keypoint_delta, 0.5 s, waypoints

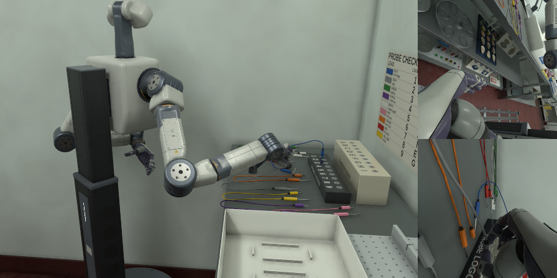R 320 527 1257, 73 67 16, -16 -6 99, 2, tips 18 34 107, 18 56 108, 7 44 63, -10 42 56, -22 41 51. L -299 576 1449, -24 4 -97, -87 -46 20, 96, tips 15 12 123, 21 -106 124, 4 -106 125, -13 -107 122, -28 -104 102. Base. Camera 591, 0 31 95, 100 -1 0

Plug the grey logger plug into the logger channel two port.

R571410539415561480431558470t502521487i505481487m500500500r499502499l500500500 L500500500501500500500501501 B500500500
